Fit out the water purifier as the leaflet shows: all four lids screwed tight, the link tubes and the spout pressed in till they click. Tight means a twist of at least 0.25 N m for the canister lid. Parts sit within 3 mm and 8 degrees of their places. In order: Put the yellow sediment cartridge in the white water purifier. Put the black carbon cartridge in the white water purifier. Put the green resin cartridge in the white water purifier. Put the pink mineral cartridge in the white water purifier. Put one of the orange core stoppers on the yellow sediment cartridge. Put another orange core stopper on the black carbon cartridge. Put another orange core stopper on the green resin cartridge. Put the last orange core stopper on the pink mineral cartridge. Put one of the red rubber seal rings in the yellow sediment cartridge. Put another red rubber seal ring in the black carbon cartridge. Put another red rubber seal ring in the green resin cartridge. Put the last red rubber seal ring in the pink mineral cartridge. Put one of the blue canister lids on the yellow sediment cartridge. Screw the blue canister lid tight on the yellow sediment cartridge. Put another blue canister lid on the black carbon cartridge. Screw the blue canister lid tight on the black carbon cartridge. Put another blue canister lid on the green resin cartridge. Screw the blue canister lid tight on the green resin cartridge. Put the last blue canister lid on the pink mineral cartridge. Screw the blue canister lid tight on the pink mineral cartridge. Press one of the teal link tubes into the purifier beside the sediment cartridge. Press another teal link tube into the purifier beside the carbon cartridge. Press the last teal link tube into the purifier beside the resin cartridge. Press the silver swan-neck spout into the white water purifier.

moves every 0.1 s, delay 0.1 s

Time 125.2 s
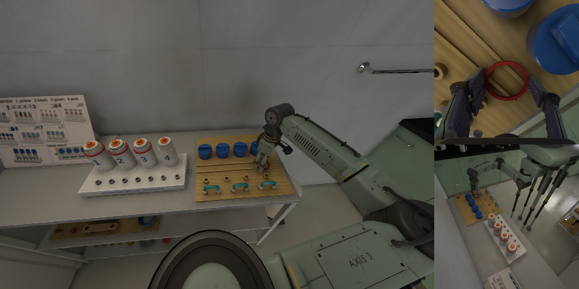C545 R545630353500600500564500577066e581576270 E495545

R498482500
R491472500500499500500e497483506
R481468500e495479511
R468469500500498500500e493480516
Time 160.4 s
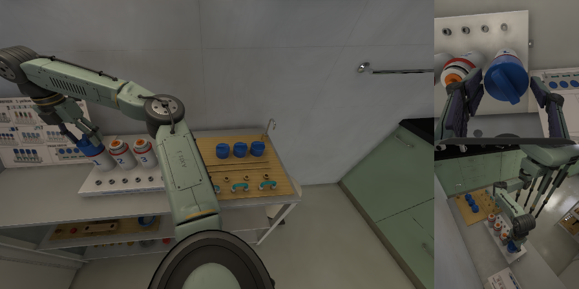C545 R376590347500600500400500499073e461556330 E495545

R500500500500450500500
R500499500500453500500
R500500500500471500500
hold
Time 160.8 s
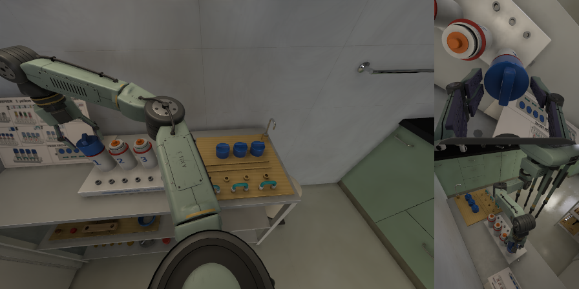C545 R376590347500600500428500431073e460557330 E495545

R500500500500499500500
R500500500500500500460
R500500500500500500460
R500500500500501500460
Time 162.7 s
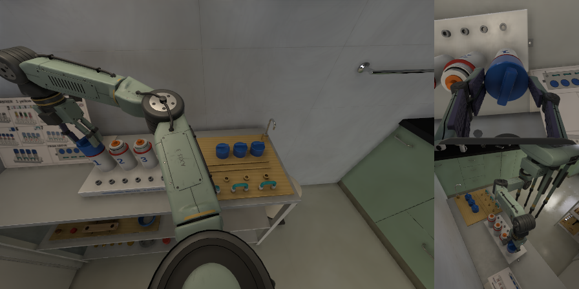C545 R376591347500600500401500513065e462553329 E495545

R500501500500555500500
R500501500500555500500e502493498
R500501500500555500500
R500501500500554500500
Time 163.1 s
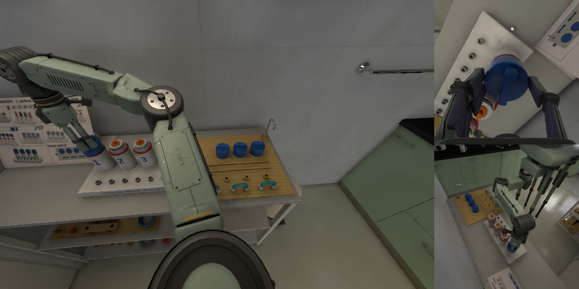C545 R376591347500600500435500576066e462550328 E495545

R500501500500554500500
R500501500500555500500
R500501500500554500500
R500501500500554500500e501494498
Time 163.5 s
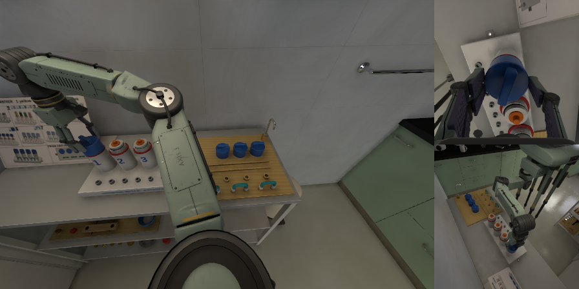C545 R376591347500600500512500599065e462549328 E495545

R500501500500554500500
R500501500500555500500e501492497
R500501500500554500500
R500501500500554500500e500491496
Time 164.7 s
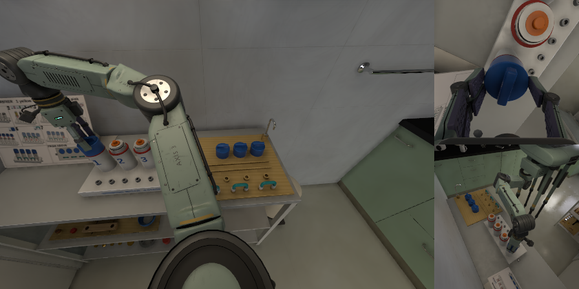C545 R376591347500600500548500412065e463544326 E495545

R500500500500512500500e499496498
R500500500500507500500
hold
hold
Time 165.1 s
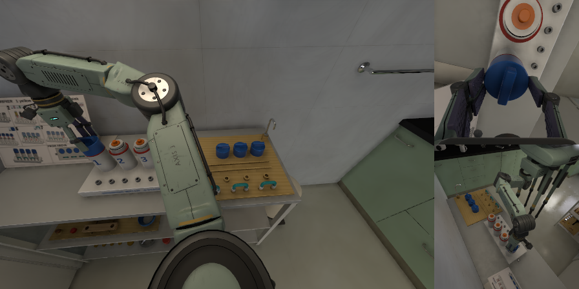C545 R376591347500600500532500405066e463542326 E495545

R501500500500502500514
R501500500500502500508
hold
hold
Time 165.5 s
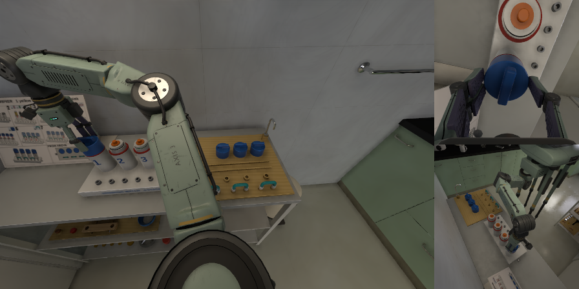C545 R376591347500600500531500405069e463542326 E495545

R499499500
R500491500
R502481500500499500460
R511472502500493500460
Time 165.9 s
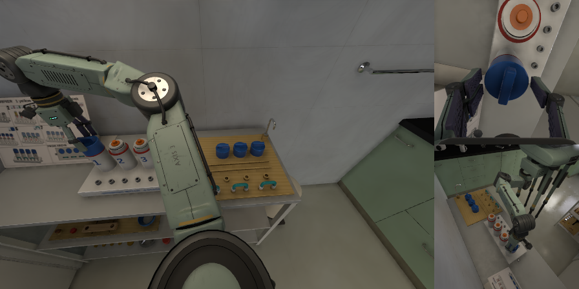C545 R376590347500600500530500405073e463542325 E495545

R522470504500485500462
R536480507500480499500e532497508
R547492509500476499500e543503513
R552500511500472500500e550505513
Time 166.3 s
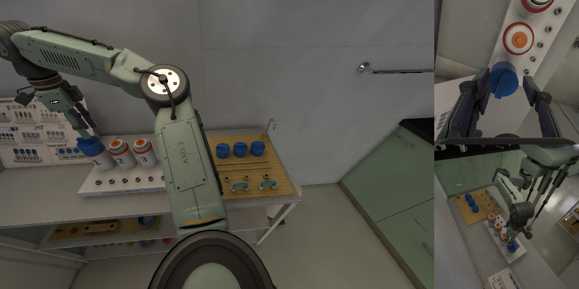C545 R386578349500600500548500412046e471539326 E495545

R553503510499469500500e551506510
R553504510499466499500e549509507
R552505510500464499500e547512505
R553506510499462499500e546513502
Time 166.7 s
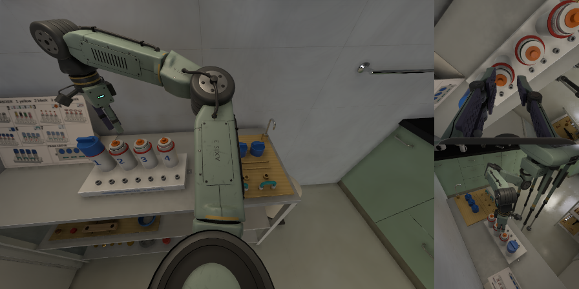C545 R409579353499600501583501444032e493541331 E495545

R553506510499461499500e545510498
R552506510500460499500e544510495
R553506510500459499500e543515495
R553506511499460499500e541515492
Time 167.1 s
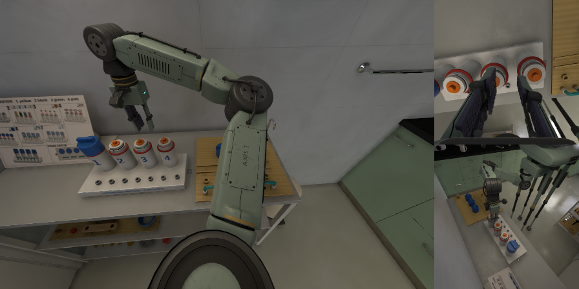C545 R432581357499600501600501499032e514546330 E495545

R552506511499461499500e540504485
R552507510500461499500e539501482
R553509510500460499500e539502480
R552513510499461499500e536505480
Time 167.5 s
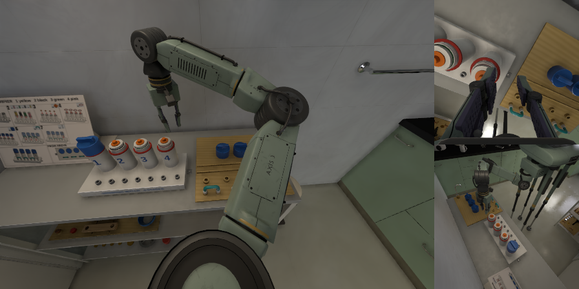C545 R455584362500600501582500557032e533550324 E495545

R550517510500463499500e534506479
R549518509500466500500e531507479
R550519509500468500500e530511479
R548521509500472500500e526508479
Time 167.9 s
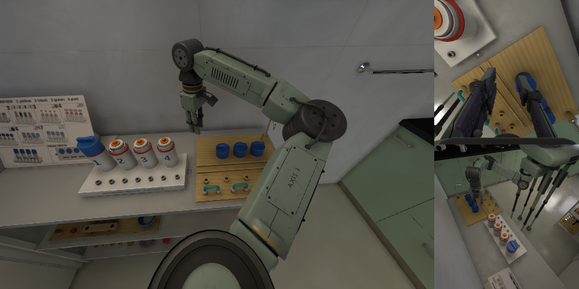C545 R478591366500600500539500592032e549553315 E495545

R544522509500476499500e522506480
R536523507500480499500e517512486
R524522504500486500500
R513520502500492500500
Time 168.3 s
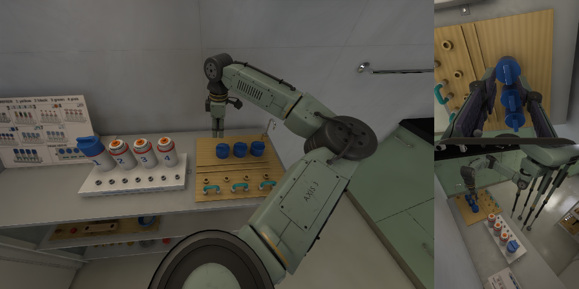C545 R495599370500600500506500600032e559558307 E495545

R504514501
R500508500
hold
R500501500
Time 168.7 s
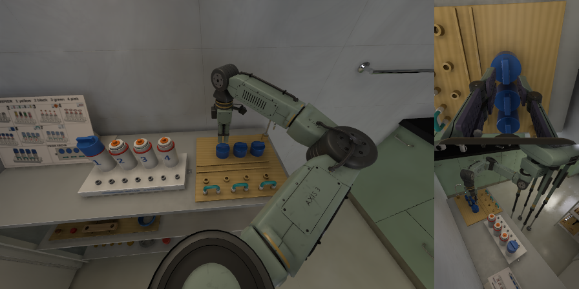C545 R500607371500600500496500600032e561562306 E495545

hold
hold
hold
R500505500500499500500
R501512499500498499500
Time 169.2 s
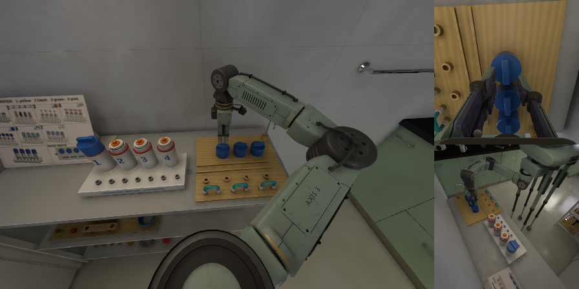C545 R500607371500600500496500600032e561562306 E495545

R501518499500497500500
R501520499500497500500e503509499
R501520499e502505499
R500517500e502506499
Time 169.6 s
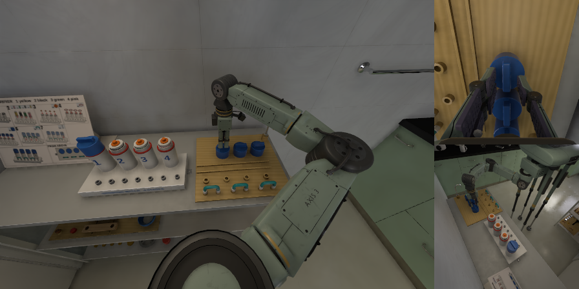C545 R501615370500600500492500600032e562566305 E495545

R500512500
R500507500
R500503500
R500501500
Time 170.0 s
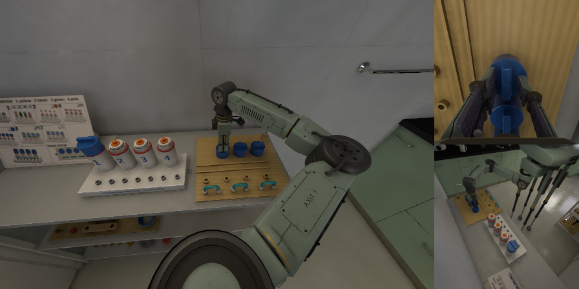C545 R501620370500600500492500600032e563568305 E495545

R500500500500500500468
hold
hold
hold
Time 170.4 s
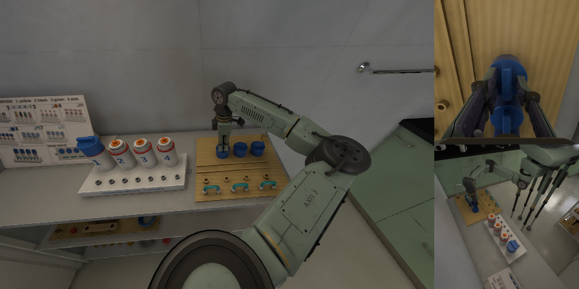C545 R501620370500600500492500600028e563569305 E495545

hold
hold
hold
hold
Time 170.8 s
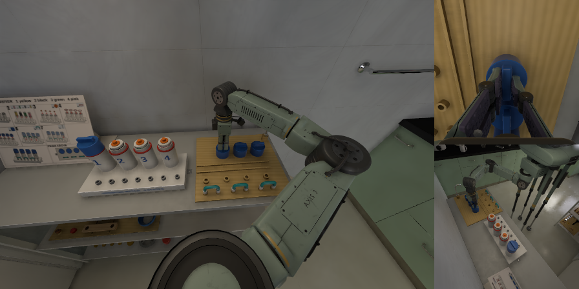C545 R501620370500600500492500600014e563569305 E495545

hold
hold
R499491500
R497480500
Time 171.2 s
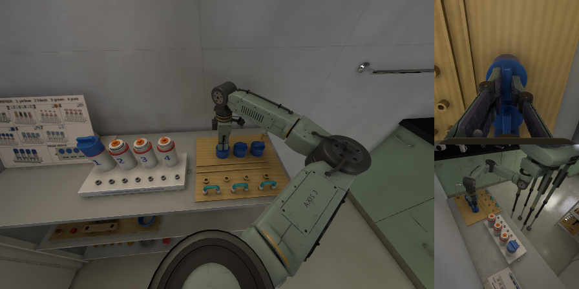C545 R501620370500600500492500600013e563569305 E495545

R490467498500499500500
R482459496e489478507
R473458494500499500500e484473510
R465462493500499500500e480475513
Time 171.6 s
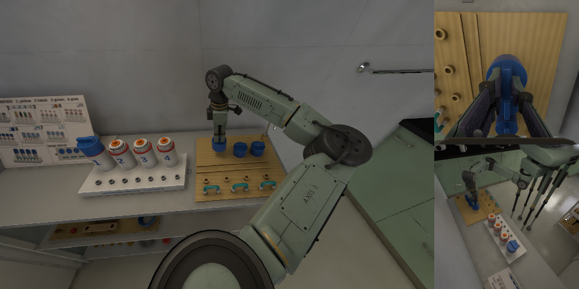C545 R495604369500600500491500600013e560562307 E495545

R460466492500498500500e476479516
R457468491e474480516
R457469490500499500500e472480516
R457470491500498500500e470481515
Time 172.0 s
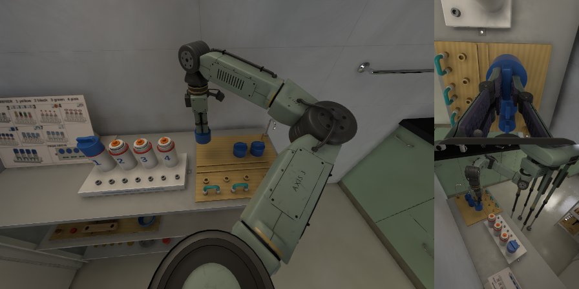C545 R479591366500600500489500599013e550552313 E495545

R455472491e468481514
R454474490500498500500e466482513
R454476490e464483512
R452477490500498501500e461484512
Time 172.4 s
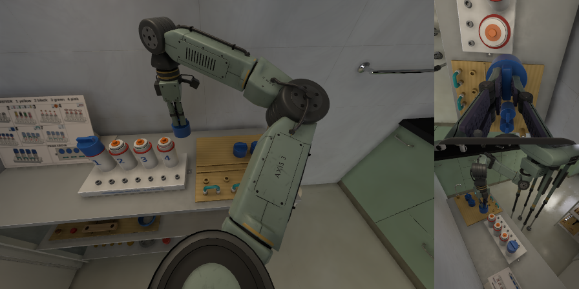C545 R457577361501600500486500599013e535543320 E495545

R451481490e460486511
R450483490500498501500e458487509
R450484490e456489507
R451484490500499500500e456490505
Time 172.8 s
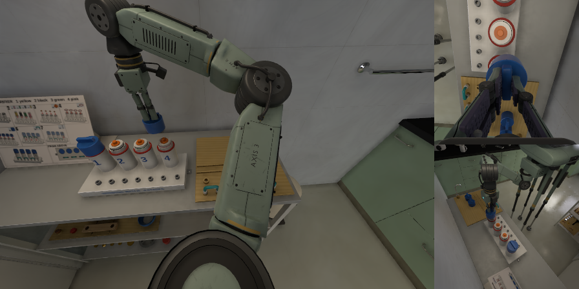C545 R435569356500600500483500599013e517537325 E495545

R449484489501499500500e453490503
R450486489501498500500e453492500
R452488490e455495497
R454492491500499501500e456497496
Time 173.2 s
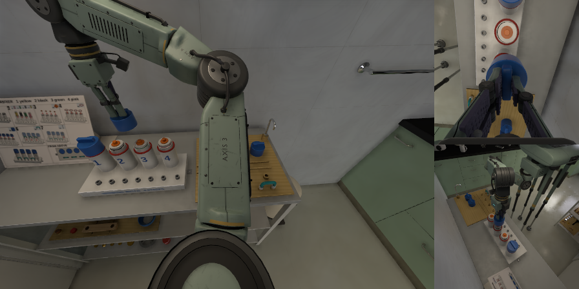C545 R413562352501600500481501598013e496533326 E495545

R463500493
R475507495
R488511498
R496512499
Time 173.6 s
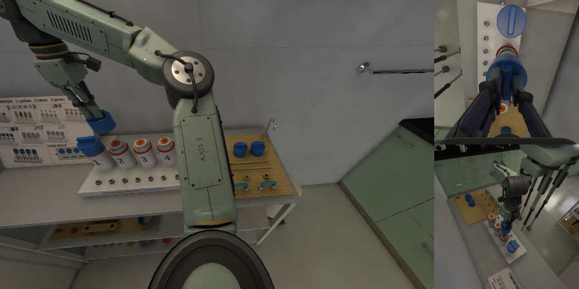C545 R399562349501600500481500598013e480533325 E495545

R500508500
R501503501
R500501500
hold
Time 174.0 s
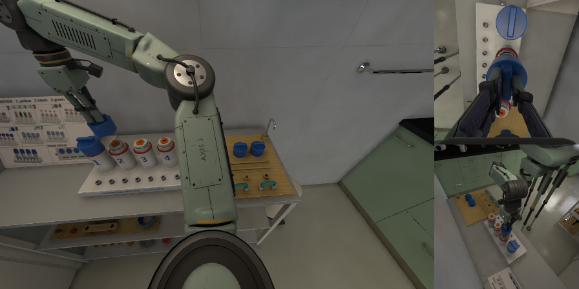C545 R398565349500600500481500598013e480534326 E495545

R500500500
hold
R501501500
R500506500
R500513500
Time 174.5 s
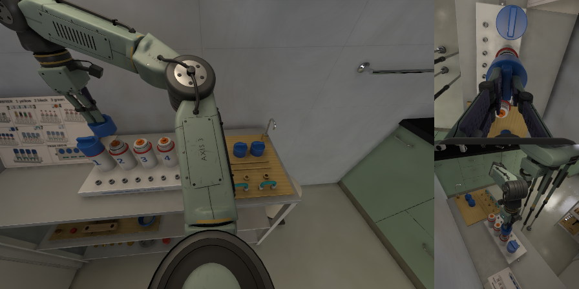C545 R398566349500600500481500598013e480535326 E495545

R501522501e507506505
R501528501e509508506
R501529500e508511507
R500526499e506511506
